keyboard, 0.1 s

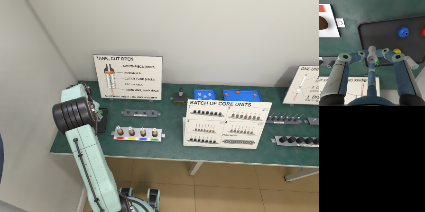R -396 912 515, 0 100 0, -84 1 54, 19, tips 0 -17 146, 16 9 146, -14 8 146. Base. Camera 996, -1 84 54, 100 2 0

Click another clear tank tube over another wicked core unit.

> d18 r12 s6 x15
